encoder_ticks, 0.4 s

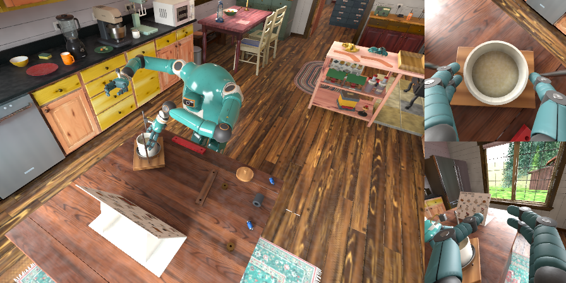R joints 54 81 -33 120 54 -13 128, 541 -163 1238, 73 68 0, 68 -73 1, 40, tips 0 -29 146, 12 28 147, -12 28 147. L joints 79 54 -56 114 -113 74 -46, 510 65 1036, 48 -31 -82, -53 -85 1, 117, tips 0 68 145, 12 -66 147, -12 -66 147. Torso joints 487. Base. Camera 944 973 1898, -53 -51 -67, -71 70 3
2661,2967,1668,3411,2663,1903,3507,40,0,-29,146,12,28,147,-12,28,147,2944,2658,1409,3340,758,2895,1528,117,0,68,145,12,-66,147,-12,-66,147,487,0,0,2048

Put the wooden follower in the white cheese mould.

2661,2967,1667,3410,2663,1904,3507,40,0,-29,146,12,28,147,-12,28,147,2969,2701,1444,3387,814,2929,1539,117,0,68,145,12,-66,147,-12,-66,147,487,0,0,2048
